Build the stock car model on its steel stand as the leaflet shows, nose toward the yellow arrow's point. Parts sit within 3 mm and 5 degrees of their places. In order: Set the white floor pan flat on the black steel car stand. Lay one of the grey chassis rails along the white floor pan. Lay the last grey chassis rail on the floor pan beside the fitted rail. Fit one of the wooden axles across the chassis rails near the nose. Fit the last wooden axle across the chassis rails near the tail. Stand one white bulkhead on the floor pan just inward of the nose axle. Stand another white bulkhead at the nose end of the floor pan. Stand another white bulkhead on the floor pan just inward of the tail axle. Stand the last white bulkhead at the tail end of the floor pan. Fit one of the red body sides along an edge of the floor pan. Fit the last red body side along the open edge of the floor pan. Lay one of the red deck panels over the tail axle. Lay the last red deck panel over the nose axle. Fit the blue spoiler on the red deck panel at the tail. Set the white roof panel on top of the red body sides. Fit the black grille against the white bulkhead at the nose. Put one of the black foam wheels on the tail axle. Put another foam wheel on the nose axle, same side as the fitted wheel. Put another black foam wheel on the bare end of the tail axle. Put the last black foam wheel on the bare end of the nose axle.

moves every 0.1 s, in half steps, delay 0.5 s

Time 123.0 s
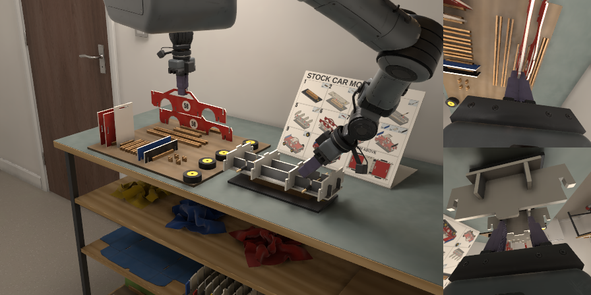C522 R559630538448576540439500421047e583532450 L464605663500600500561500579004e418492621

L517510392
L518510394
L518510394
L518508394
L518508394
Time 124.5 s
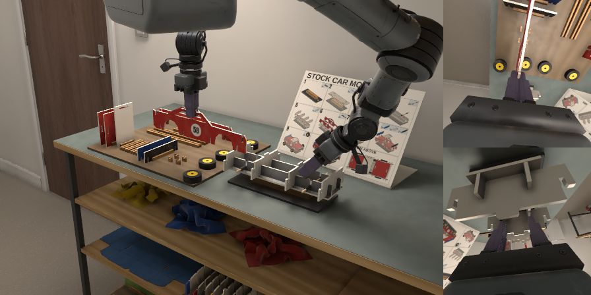C522 R559630538448576540439500421047e583532450 L480605577500600500561500579004e436504625

L587484440e662458457
L589486442e646446446
L583500448e613462443
L574518453e579492445
L555538470
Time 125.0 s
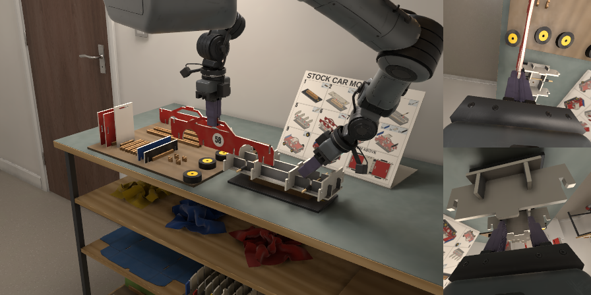C522 R559630538448576540439500421047e583532450 L499603554500600500561500579004e481513620

L535550488
L530540495
L531522497
L521508499
hold
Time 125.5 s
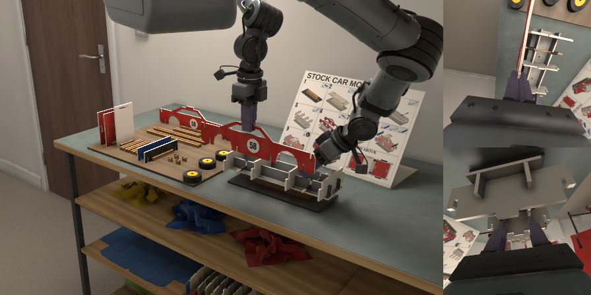C522 R559630538448576540439500421047e583532450 L522604539500600500561500579004e508507605

hold
hold
hold
hold
hold
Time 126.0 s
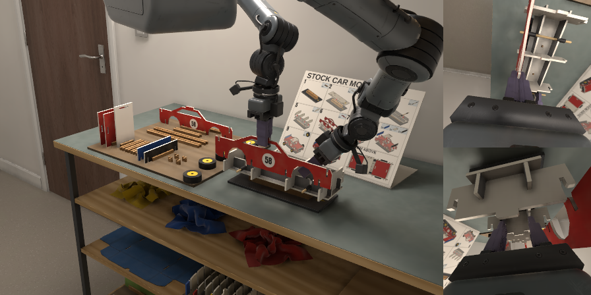C522 R559630538448576540439500421047e583532450 L529611538500600500561500579004e510510602

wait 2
L506502501501500502500
L509506504501498502500
L507512503
L501516502
L498516501
L500514500
L500512500
